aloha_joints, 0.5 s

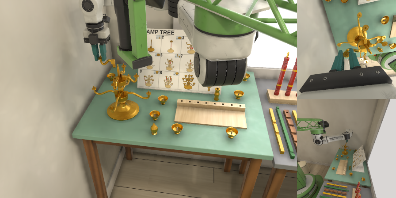R joints 24 98 -94 75 -81 89 89, 871 153 259, 0 0 -100, -63 -78 0, 20. Torso joints 416. Base. Camera -120 424 765, 73 -36 -59, -47 -88 -4
[0.422, 1.708, -1.634, 1.301, -1.422, 1.552, 1.552, 0.21, 0.416, 0.000, 0.000, 0.000]

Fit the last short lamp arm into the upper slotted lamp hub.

[0.430, 1.670, -1.661, 1.382, -1.457, 1.503, 1.621, 0.00, 0.416, 0.000, 0.000, 0.000]
